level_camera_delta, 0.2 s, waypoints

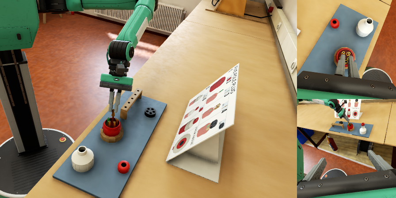R -638 286 533, 83 54 17, 18 4 -98, 110. L -60 519 608, -4 85 -52, -100 0 6, 9. Camera 652, 8 60 80, 99 -13 0

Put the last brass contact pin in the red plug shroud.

R500500500500500500500 L500504500500500500491
